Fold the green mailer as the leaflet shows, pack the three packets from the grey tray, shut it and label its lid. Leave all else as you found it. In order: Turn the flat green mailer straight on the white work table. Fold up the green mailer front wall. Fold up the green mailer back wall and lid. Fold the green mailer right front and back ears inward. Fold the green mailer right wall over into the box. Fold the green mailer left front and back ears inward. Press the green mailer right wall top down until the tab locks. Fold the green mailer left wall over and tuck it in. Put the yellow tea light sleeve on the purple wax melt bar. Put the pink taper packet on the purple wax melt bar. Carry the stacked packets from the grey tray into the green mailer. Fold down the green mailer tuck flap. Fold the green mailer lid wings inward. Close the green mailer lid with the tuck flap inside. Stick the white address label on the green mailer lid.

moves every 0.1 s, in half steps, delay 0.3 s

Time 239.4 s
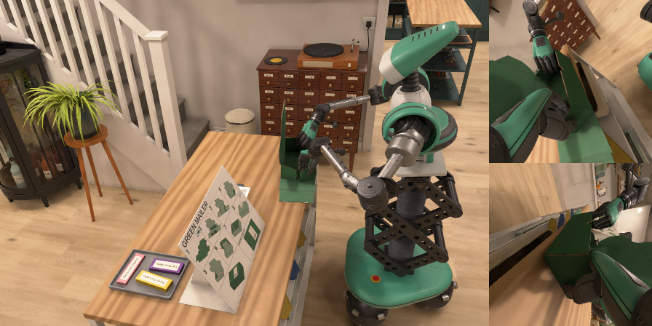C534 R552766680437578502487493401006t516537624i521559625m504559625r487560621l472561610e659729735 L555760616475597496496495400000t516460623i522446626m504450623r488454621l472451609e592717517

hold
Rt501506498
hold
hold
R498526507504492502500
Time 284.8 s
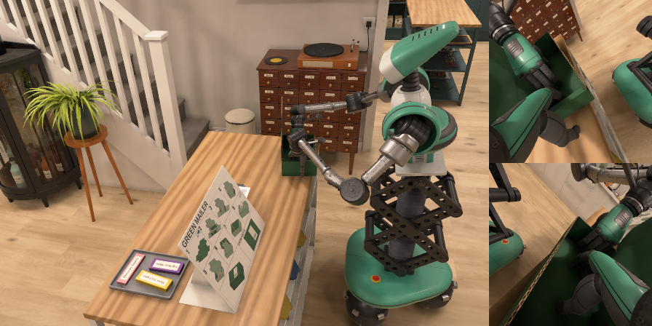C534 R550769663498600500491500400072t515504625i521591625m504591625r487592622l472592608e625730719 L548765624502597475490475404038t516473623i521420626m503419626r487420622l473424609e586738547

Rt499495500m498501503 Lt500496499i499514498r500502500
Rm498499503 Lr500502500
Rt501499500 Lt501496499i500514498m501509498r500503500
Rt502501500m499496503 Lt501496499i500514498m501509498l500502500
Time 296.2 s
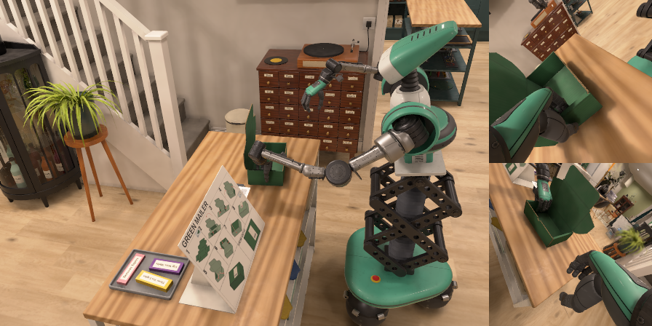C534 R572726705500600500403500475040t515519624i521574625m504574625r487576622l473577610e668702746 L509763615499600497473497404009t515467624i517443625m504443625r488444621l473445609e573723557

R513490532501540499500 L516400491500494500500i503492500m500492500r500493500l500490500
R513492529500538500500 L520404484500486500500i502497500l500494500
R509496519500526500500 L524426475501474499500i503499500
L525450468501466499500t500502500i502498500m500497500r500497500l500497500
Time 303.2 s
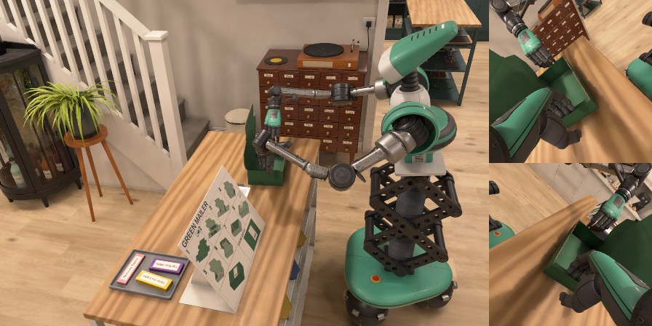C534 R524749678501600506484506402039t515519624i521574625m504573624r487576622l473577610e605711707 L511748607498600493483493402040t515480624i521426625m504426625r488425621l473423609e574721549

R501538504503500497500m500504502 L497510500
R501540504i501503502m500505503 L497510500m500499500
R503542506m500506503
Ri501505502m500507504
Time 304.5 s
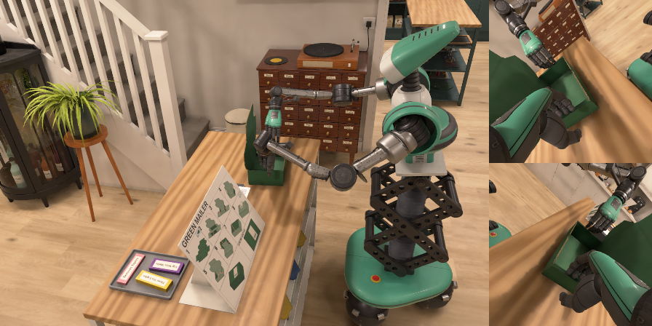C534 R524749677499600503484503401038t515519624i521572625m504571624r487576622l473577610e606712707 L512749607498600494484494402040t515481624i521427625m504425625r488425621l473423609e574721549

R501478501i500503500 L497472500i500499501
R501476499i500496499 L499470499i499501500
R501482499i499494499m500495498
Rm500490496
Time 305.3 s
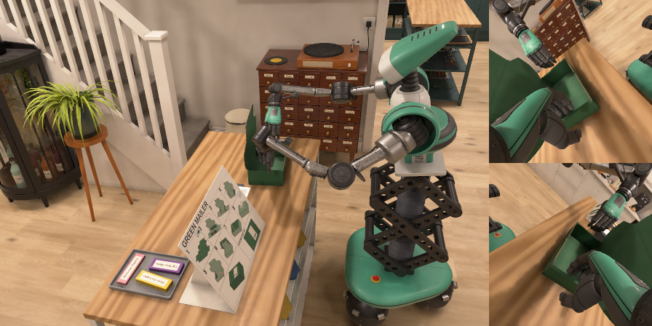C534 R524745677501600507484507402042t515519624i521575626m504577626r487576622l473577610e605710708 L512744607498600493483493402040t515481624i521425625m504426625r488425621l473423609e573720549

R528468507500504500500 L522472491500496500500t500509500i500492500m500491500r500491500l500492500
R552442515500512500500 L539448480500492500500t500508500l500492500
R563444524499524501500 L543446476501482501500
R555464530499534501500 L539462477503472500500
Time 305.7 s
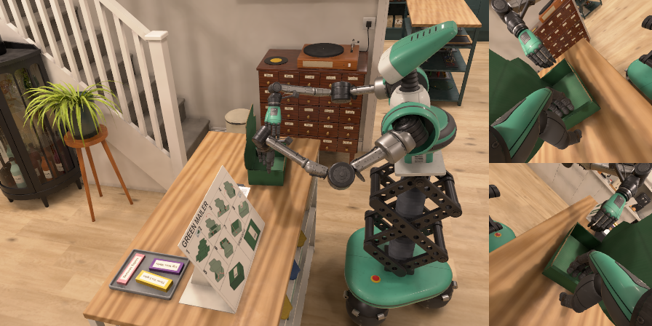C534 R525745678501600507484507402041t515519624i521575626m504574625r487576622l473577610e605709708 L512744607498600493484493402044t515482624i521423625m504424625r488424621l473421609e573720549

R547482533497538500500 L530476480503466500500
R540488531499540499500 L523484481501466499500
R540490531500540500500 L522488482501466499500
R541490530499540501500 L522488485501466501500
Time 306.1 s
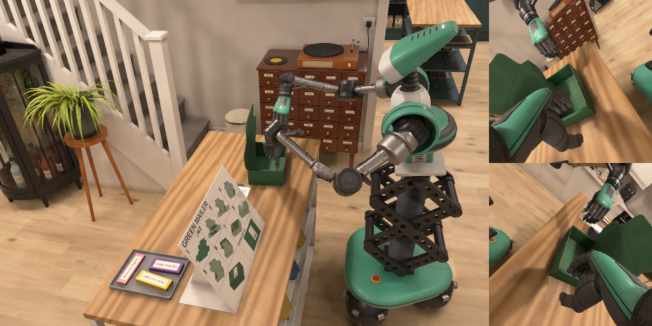C534 R536735683501600506466506406041t515519624i521575626m504574625r487576622l473577610e615713720 L520734603498600494498494400057t515489624i521418625m504417625r488417621l473415609e577721540

R543488531499540501500 L523488484501466501500
R543488531497540500500 L522488485501466501500
R540488531499540501500e559490538 L522488482501466499500
R540488531499540501500 L520488484503466500500
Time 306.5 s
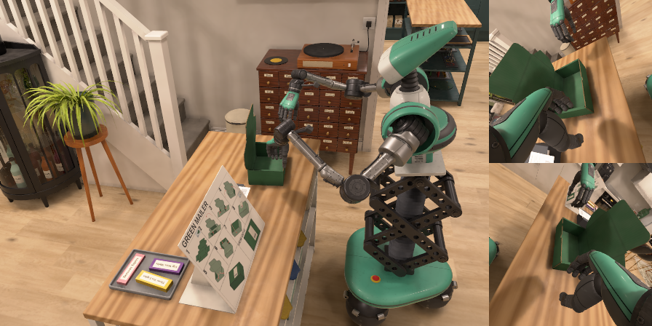C534 R544733689501600505441505419041t515519624i521575626m504574625r487576622l473577610e627716729 L524732599499600495522495403057t515489624i521418625m504417625r488417621l473415609e582723532

R540488531500538500500 L520488484501466501500e525492466
R543488531499538499500 L523488484501466501500
R540488531499540501500 L523486484501466501500
R541490533499540501500 L523490484501466499500
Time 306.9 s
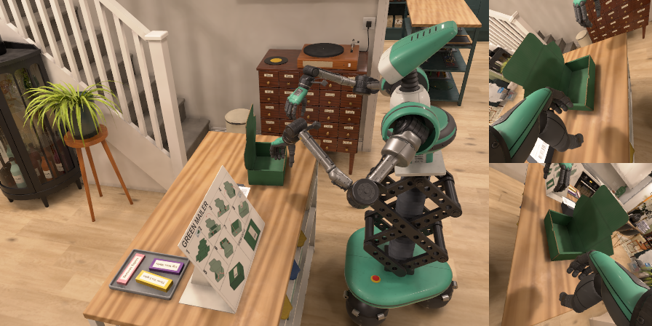C534 R552730695502600503421503439041t515519624i521575626m504574625r487576622l473577610e639715737 L529729596500600496545497411057t515489624i521418625m504417625r488417621l473415609e588723526

R540488531499540501500 L520488484500466500500
R540488531500540500500 L520488484501464501500
R541488530499540499500 L522488485501464501500
R543488531499540499500 L523488484503466500500
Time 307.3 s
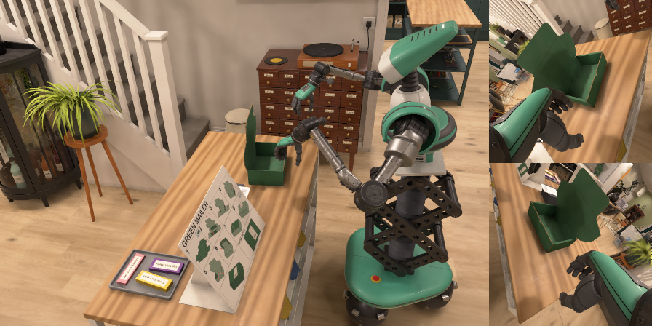C534 R561728702501600502407502463041t515519624i521575626m504574625r487576622l473577610e652711742 L533727593500600498565498424057t515489624i521418625m504417625r488417621l473415609e592722520

R543488531499540501500 L522486482501466499500
R540490531499540501500 L522488482500466500500
R540488531500540500500 L522488485501466501500
R539488530500536500500 L520490487501468501500
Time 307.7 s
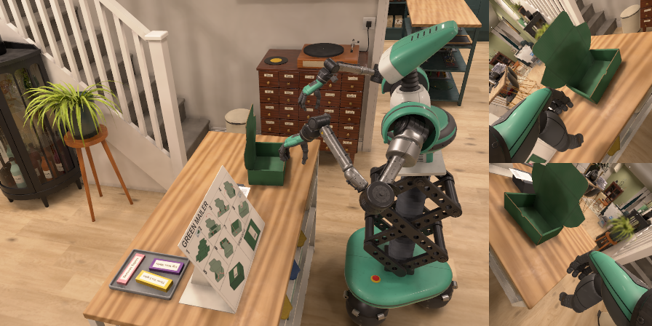C534 R569725708501600501400501491041t515519624i521575626m504574625r487576622l473577610e664704746 L538724589500600499582500443057t515489624i521418625m504417625r488417621l473415609e596720515

R526492519500524500500 L513492491500480500500
hold
hold
L497500500500500500500
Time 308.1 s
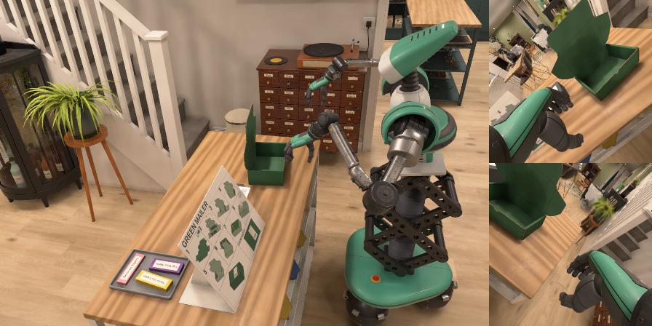C534 R577723714500600500401500517041t515519624i521575626m504574625r487576622l473577610e675693747 L542722586499600500593501463057t515489624i521418625m504417625r488417621l473415609e598719513

L500500500
hold
hold
B500501500
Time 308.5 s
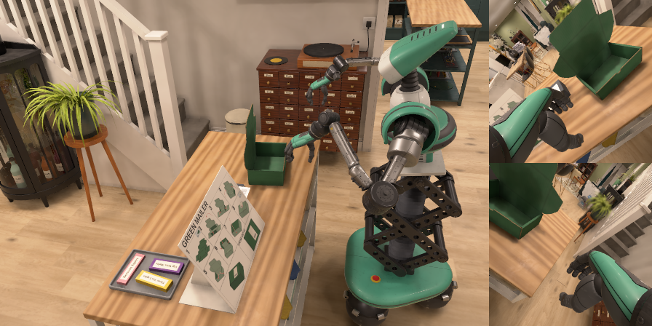C534 R577723714500600500402500519041t515519624i521575626m504574625r487576622l473577610e677690747 L542722586499600500593501464057t515489624i521418625m504417625r488417621l473415609e598718513

B500503500
B500507500
B500512500
B500516500
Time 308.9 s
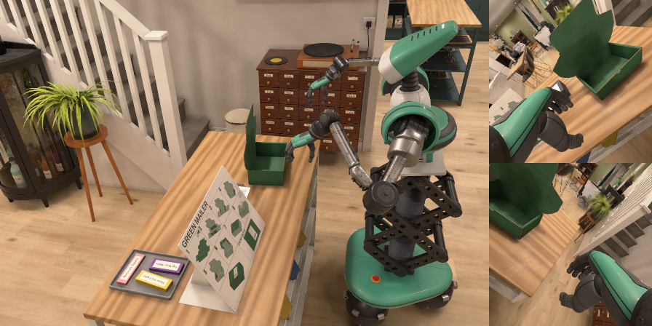C534 R577723714500600500402500519041t515519624i521575626m504574625r487576622l473577610e677690746 L542722586499600500593501464057t515489624i521418625m504417625r488417621l473415609e598718513

B500520500
B500523500
B500527500
B500531501
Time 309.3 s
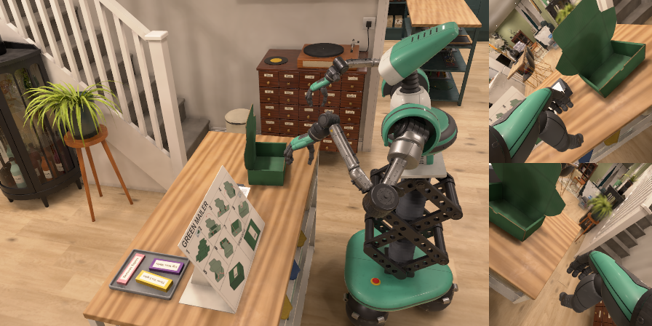C534 R576723709500600500402500519041t515519624i521575626m504574625r487576622l473577610e676690742 L541722581499600500593501464057t515489624i521418625m504417625r488417621l473415609e597718509

B499535501
B499539500
B500542500
B500545500
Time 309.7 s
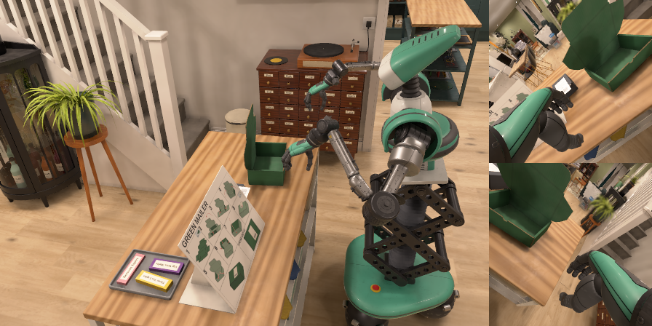C534 R573723698500600500402500519041t515519624i521575626m504574625r487576622l473577610e673690732 L538722570499600500593501464057t515489624i521418625m504417625r488417621l473415609e594718498

B500548501
B499551500
B500554500
B499556500
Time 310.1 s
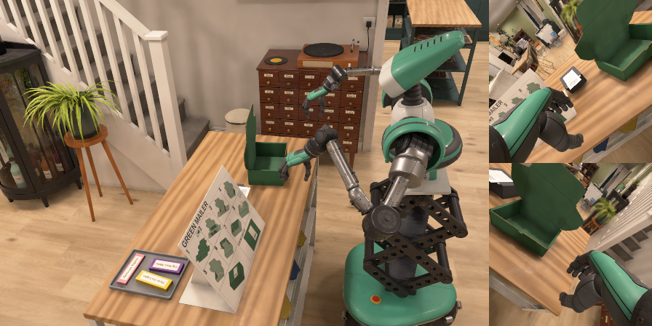C534 R568723681500600500402500519041t515519624i521575626m504574625r487576622l473577610e669690716 L533722553499600500593501464057t515489624i521418625m504417625r488417621l473415609e590718482

B500559501
B499561501
B500563500
B499564500
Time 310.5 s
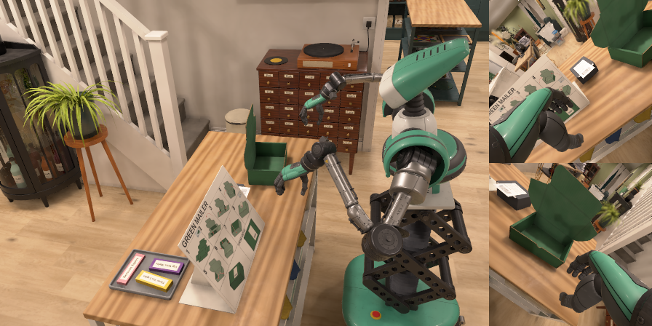C534 R563723660500600500402500518041t515519624i521575626m504574625r487576622l473577610e663690695 L528722532499600500593501464057t515489624i521418625m504417625r488417621l473415609e585718461

B500566500
B499568501
B500569501
B499570501
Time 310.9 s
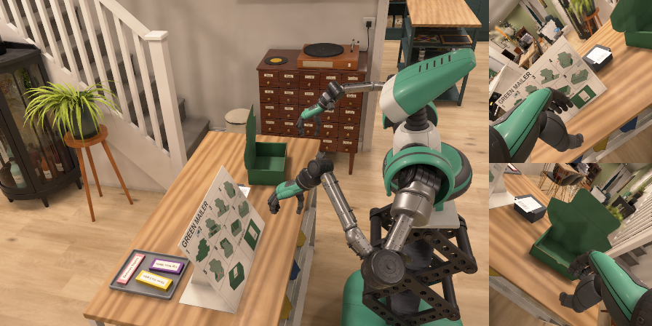C534 R556723635500600500402500518041t515519624i521575626m504574625r487576622l473577610e656690671 L521722507499600500593501464057t515489624i521418625m504417625r488417621l473415609e578718437

B500570500
B499571500
B500571500
B499571501
